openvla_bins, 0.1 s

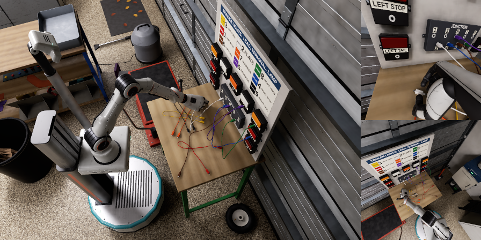R 133 -131 1904, 18 9 98, 96 20 -19, 15, tips 24 41 154, 24 93 157, 9 62 106, -14 57 94, -30 56 85. Base. Camera 1564, -5 -53 -85

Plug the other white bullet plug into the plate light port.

129 129 130 127 129 131 29 128 128 128 128 128 128 128 128 128 128 128 128 128 128 128 128 128 128
